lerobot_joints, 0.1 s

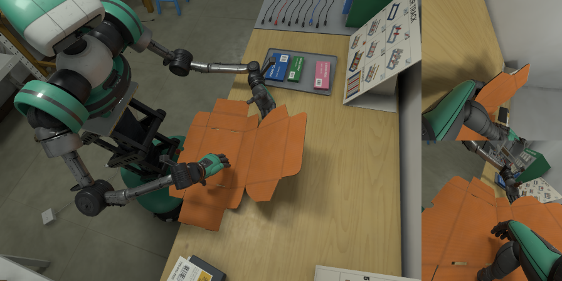R joints 36 35 -22 99 69 -82 -44, 511 -159 49, 5 1 -100, 32 95 2, 84, tips 15 -3 124, 21 96 125, 4 96 125, -12 97 121, -28 97 106. L joints 40 12 -5 62 94 -68 46, 632 87 122, -8 -96 27, -79 23 57, 96, tips 15 12 123, 21 -106 124, 4 -106 125, -12 -107 122, -28 -105 102. Torso joints 232. Base. Camera 745 -468 889, -29 44 -85, 94 31 -15
{"right_j1.pos": 35.9, "right_j2.pos": 35.0, "right_j3.pos": -22.1, "right_j4.pos": 99.4, "right_j5.pos": 69.0, "right_j6.pos": -81.6, "right_j7.pos": -44.0, "right_grip.pos": 88, "right_thumb_x.pos": 15.0, "right_thumb_y.pos": -3.0, "right_thumb_z.pos": 124.4, "right_index_x.pos": 21.1, "right_index_y.pos": 96.3, "right_index_z.pos": 125.0, "right_middle_x.pos": 4.3, "right_middle_y.pos": 96.0, "right_middle_z.pos": 125.2, "right_ring_x.pos": -12.5, "right_ring_y.pos": 96.8, "right_ring_z.pos": 121.4, "right_little_x.pos": -27.9, "right_little_y.pos": 97.3, "right_little_z.pos": 106.0, "left_j1.pos": 40.2, "left_j2.pos": 12.4, "left_j3.pos": -5.2, "left_j4.pos": 62.3, "left_j5.pos": 93.8, "left_j6.pos": -67.9, "left_j7.pos": 46.2, "left_grip.pos": 100, "left_thumb_x.pos": 15.1, "left_thumb_y.pos": 11.7, "left_thumb_z.pos": 123.2, "left_index_x.pos": 21.0, "left_index_y.pos": -105.9, "left_index_z.pos": 123.8, "left_middle_x.pos": 4.3, "left_middle_y.pos": -106.3, "left_middle_z.pos": 125.0, "left_ring_x.pos": -12.1, "left_ring_y.pos": -106.6, "left_ring_z.pos": 121.8, "left_little_x.pos": -28.4, "left_little_y.pos": -104.9, "left_little_z.pos": 101.8, "t1.pos": 231.8, "forward.pos": 0.0, "left.pos": 0.0, "turn_left.pos": 0.0}

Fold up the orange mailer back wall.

{"right_j1.pos": 30.1, "right_j2.pos": 39.1, "right_j3.pos": -15.1, "right_j4.pos": 100.9, "right_j5.pos": 69.6, "right_j6.pos": -78.8, "right_j7.pos": -35.2, "right_grip.pos": 88, "right_thumb_x.pos": 15.1, "right_thumb_y.pos": -2.5, "right_thumb_z.pos": 124.5, "right_index_x.pos": 21.1, "right_index_y.pos": 95.5, "right_index_z.pos": 125.1, "right_middle_x.pos": 4.3, "right_middle_y.pos": 95.9, "right_middle_z.pos": 125.2, "right_ring_x.pos": -12.5, "right_ring_y.pos": 96.4, "right_ring_z.pos": 121.5, "right_little_x.pos": -28.2, "right_little_y.pos": 97.6, "right_little_z.pos": 106.1, "left_j1.pos": 40.2, "left_j2.pos": 12.4, "left_j3.pos": -5.2, "left_j4.pos": 62.3, "left_j5.pos": 93.8, "left_j6.pos": -67.9, "left_j7.pos": 46.2, "left_grip.pos": 100, "left_thumb_x.pos": 15.1, "left_thumb_y.pos": 11.9, "left_thumb_z.pos": 123.3, "left_index_x.pos": 21.0, "left_index_y.pos": -105.8, "left_index_z.pos": 123.8, "left_middle_x.pos": 4.3, "left_middle_y.pos": -105.9, "left_middle_z.pos": 125.3, "left_ring_x.pos": -12.0, "left_ring_y.pos": -106.7, "left_ring_z.pos": 121.8, "left_little_x.pos": -28.3, "left_little_y.pos": -105.3, "left_little_z.pos": 102.3, "t1.pos": 231.8, "forward.pos": 0.0, "left.pos": 0.0, "turn_left.pos": 0.0}
